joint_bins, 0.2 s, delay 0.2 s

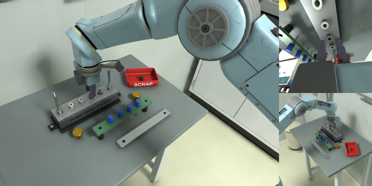R joints -7 60 8 62 -27 68 -88, 714 125 81, 0 0 -100, 100 -10 0, 24. Torso joints 529. Camera 297 335 527, 50 -52 -69, -65 -75 8

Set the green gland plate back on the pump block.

134 108 131 166 132 106 131 137 128
